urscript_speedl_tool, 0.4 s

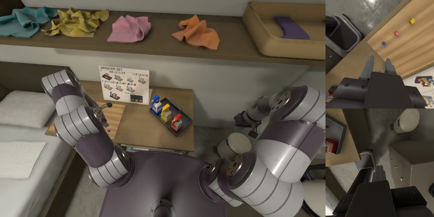R 404 624 278, 0 100 1, 99 0 -11, 0. L -395 770 386, 2 100 -1, -54 1 84, 34. Base. Camera 916, 0 84 55, 100 0 0

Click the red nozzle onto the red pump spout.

speedl(in_tool([0.000, -0.002, -0.001, 0.00, 0.00, 0.00]), a=5) # right
rq_move(254) # right
speedl(in_tool([0.165, 0.096, 0.119, 0.01, 0.01, -1.65]), a=5) # left
rq_move(163) # left
set_base([0.000, 0.000, 0.000])
